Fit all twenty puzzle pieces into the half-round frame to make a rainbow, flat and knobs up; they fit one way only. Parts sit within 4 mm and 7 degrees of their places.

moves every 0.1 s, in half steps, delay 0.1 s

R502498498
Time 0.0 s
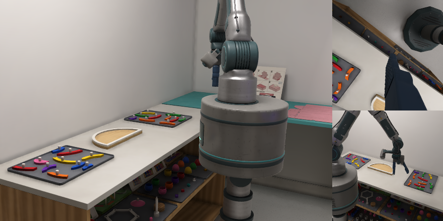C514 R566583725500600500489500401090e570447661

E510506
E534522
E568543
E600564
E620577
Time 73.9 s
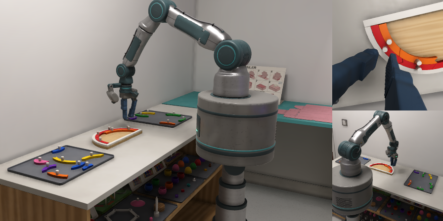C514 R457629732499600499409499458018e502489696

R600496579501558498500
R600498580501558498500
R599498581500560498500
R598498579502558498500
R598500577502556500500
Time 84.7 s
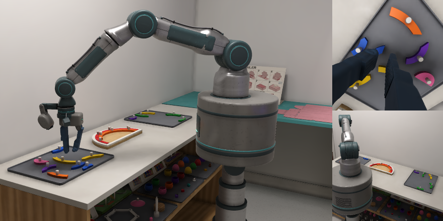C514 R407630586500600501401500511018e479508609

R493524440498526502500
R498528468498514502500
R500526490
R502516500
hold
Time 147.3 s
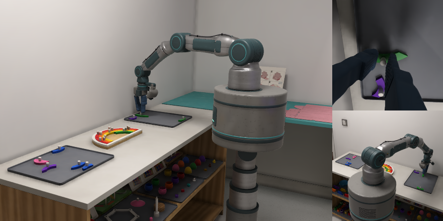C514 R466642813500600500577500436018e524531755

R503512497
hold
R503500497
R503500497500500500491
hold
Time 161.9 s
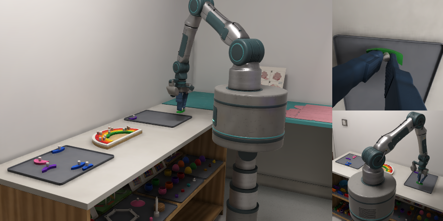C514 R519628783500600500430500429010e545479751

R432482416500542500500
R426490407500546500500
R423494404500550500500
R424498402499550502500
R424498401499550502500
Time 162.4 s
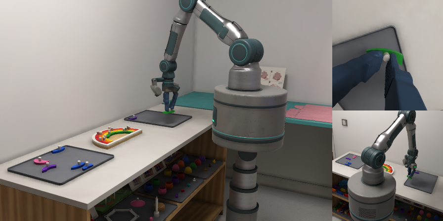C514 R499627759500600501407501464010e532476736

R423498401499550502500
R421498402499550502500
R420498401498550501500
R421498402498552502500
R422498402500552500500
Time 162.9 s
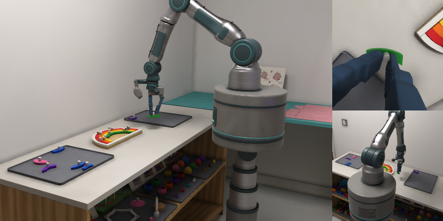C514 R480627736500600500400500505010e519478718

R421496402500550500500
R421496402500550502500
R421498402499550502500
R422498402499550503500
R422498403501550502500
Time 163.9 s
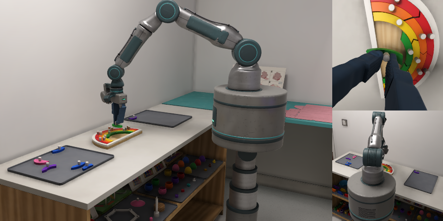C514 R439628687501600501440500580010e503493685

R476530469499518502500
R490536486
R498538496
R502530501
R503522502
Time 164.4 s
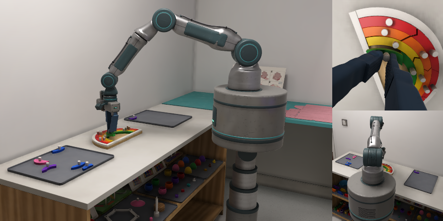C514 R436637682500600500447500585010e500502683

R502510501
hold
hold
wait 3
R502496504
hold
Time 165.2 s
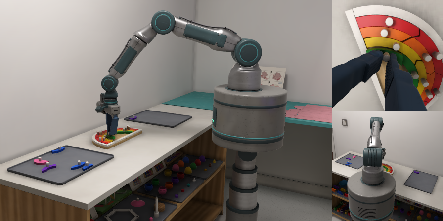C514 R436639683500600500447500584010e499503683

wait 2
R503498499
R504500498
R504504498
R503508499
R502508501
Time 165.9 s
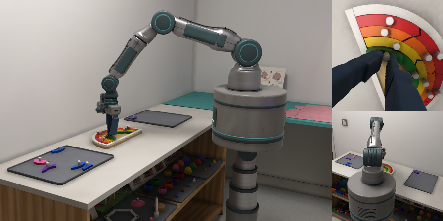C514 R436640683500600500447500585010e499504683

R502506501
R501504498
R500504496
R501504498500498500500
R503504499
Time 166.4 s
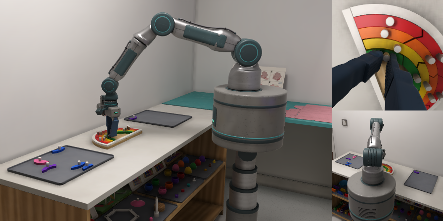C514 R436642682500600500446500584010e498506682

hold
hold
R502500501500500500508
hold
hold
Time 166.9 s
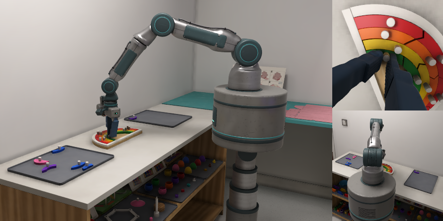C514 R436642682500600500446500584018e498506682

hold
R502494501
R502488501
R502470501
R503450499500498500500
R507440490500480500500
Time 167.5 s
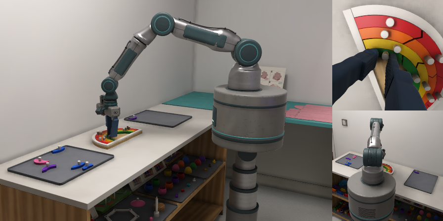C514 R436637682500600500445500584018e500502682

R517446473498448499500
R525462459498420499500
R526480451500406500500
R529492449500402500500
R529498448500400500500
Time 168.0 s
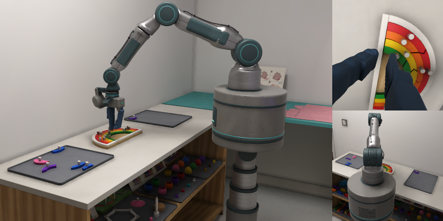C514 R440629673500600500408500538018e504493676

R530498449498398501500
R530496448498398498500
R528496450498400500500
R527500451500402500500
R527500453500406500500
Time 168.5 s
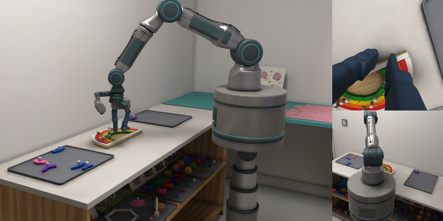C514 R448629659500600500414500450018e506489668

R524502456498410499500
R514506466499424499500
R505514477499442498500
R496518488500462500500
R490518498
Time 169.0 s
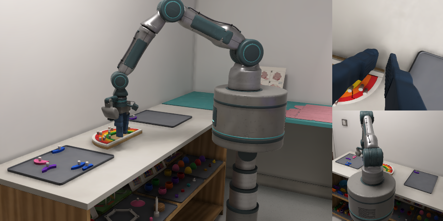C514 R451632650500600501467501406018e506492662

R492512503
R497504505
R501500504498500501500
R503498501
hold
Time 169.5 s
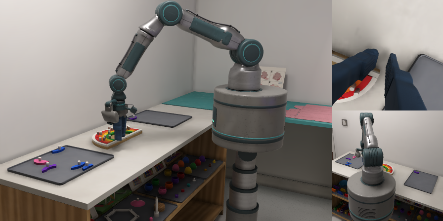C514 R449634650500600500469500405018e505494663

hold
B501503500
B504511500
B508524500
B513536500
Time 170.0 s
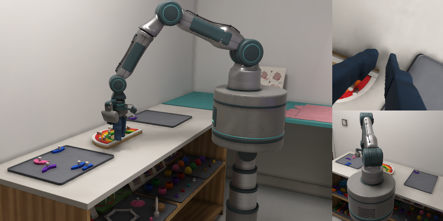C514 R448634648500600500469500405018e503494658

B516546500
B519554500
B521560500
R502496499 B522562501
B521561501
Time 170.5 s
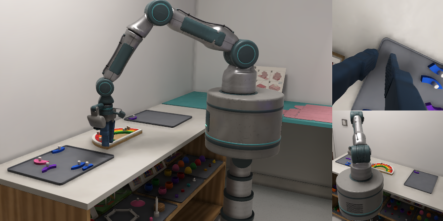C514 R436635622500600500469500405018e490494631

B520557500
B518551500
B515542500
B511531501
B507519500
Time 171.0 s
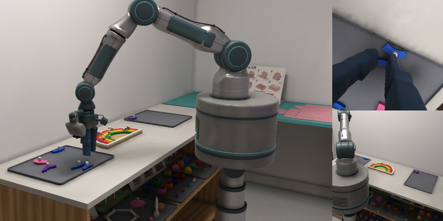C514 R423635594500600500469500405018e478493608

hold
hold
hold
hold
hold
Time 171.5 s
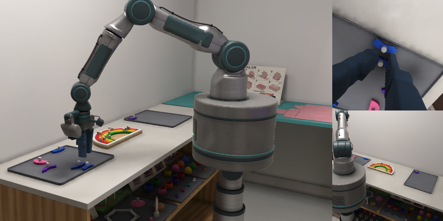C514 R422634593500600500469500405018e478494606

hold
hold
R515504501
R526514502
R525524500
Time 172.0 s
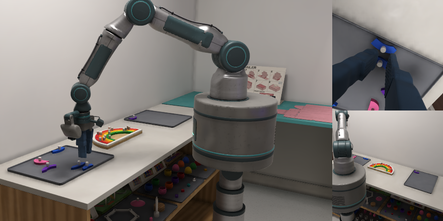C514 R424635593500600500469500405018e478494605

R517530501500502500500
R509532501
R503528501
R503520501
R503512501
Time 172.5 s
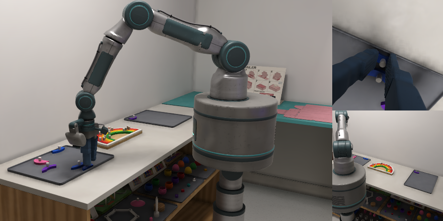C514 R426644593500600500468500405018e476499605

hold
R503500501
hold
R503498501500500500491
hold
hold
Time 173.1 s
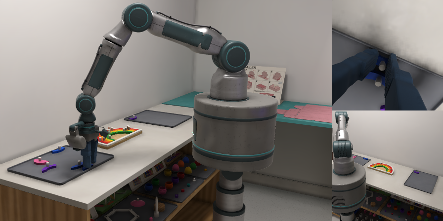C514 R426645593500600500468500405018e475500604

hold
R501494502
R501482502
R503466501500500500497
R503454501
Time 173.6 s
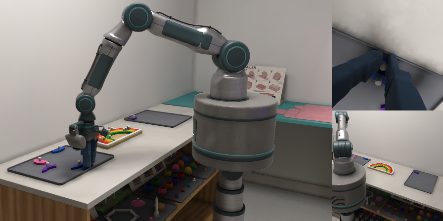C514 R426643593500600500468500405010e476497605

R501454502
R503466501
R503480501
hold
R501494502
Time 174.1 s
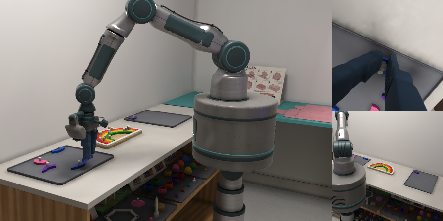C514 R426635593500600500468500405010e479492605

hold
hold
R504484507
R506472517498504501500
R510464543498512501500
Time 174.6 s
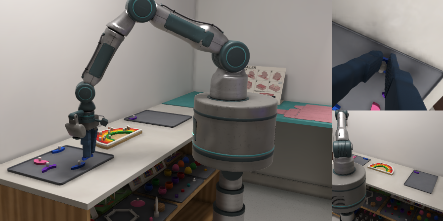C514 R427632594500600500467500406010e480489606

R516468571500520500500
R521474595500526500500
R523482610500530500500
R526490621502532499500
R529494624502534499500
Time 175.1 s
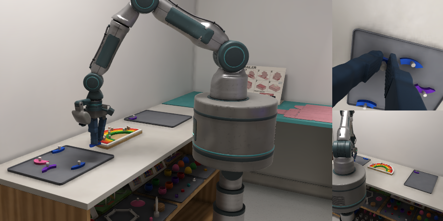C514 R432627619500600499446499416010e482481622

R528498625500534500500
R528498626500534500500
R528498626503534500500
R528498625503536500500
R529498625501536499500
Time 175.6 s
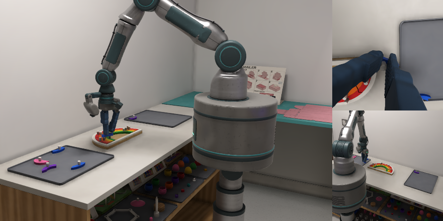C514 R439627652500600499422499437010e485479643

R528498625501534498500
R528498624503534500500
R528498623502534501500
R527498620502534501500
R526500617503534499500
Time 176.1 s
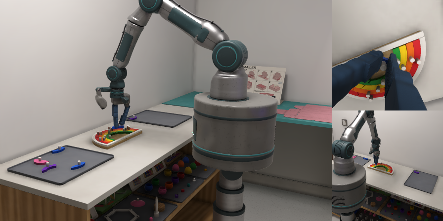C514 R446627685499600499406499465010e491481664

R523504603503530499500
R519510583502524501500
R513518555502516500500
R508526530502508500500
R504528511
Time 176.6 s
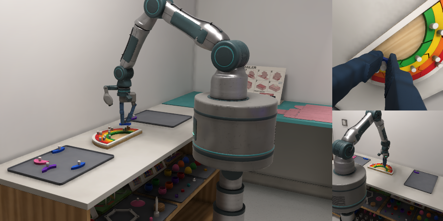C514 R450631705500600499401500483010e494487676

R500520500
R501510496
hold
R502498498
hold
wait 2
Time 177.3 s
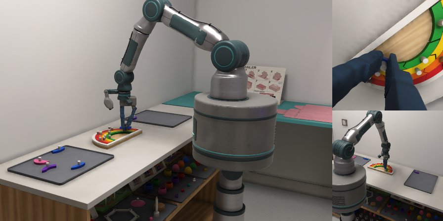C514 R450634705500600500401500483010e493490677

R501496496
R501496494
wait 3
R500498500
R498500502
hold
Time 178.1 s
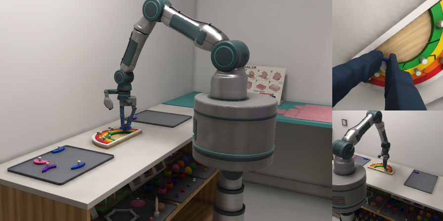C514 R449635705499600500401499483010e492490677

R500502500
R500508498
R500514498
R502516498
R502514498
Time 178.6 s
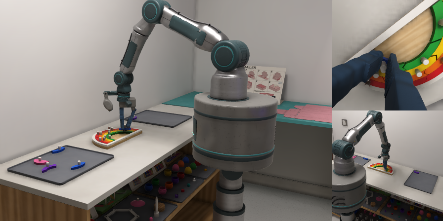C514 R449637705500600500401500483010e491493677

R502512498
R500510498
R502508500500502500500
R504506501500506500500
R504504501
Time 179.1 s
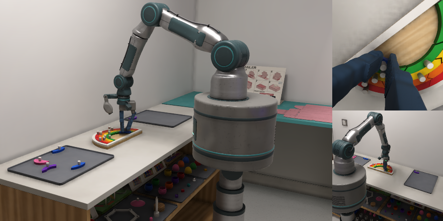C514 R449641705500600500401500484010e490495678

R502502498500504500500
R502502498
R502504498
hold
hold
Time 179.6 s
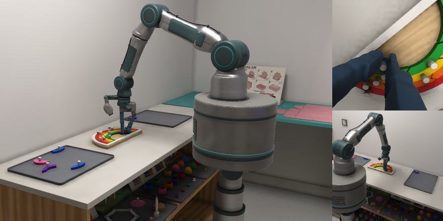C514 R449642706500600500401500487010e490496679

R502500498500500498508
hold
hold
hold
hold
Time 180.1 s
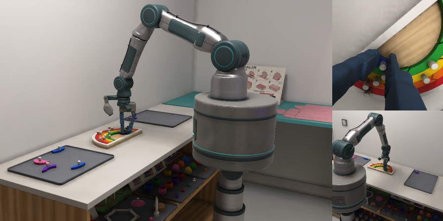C514 R449642706500600500401500487018e490496679

hold
R500496498
R500488498
R498470498
R499448496502498502500
R482440482502488502500
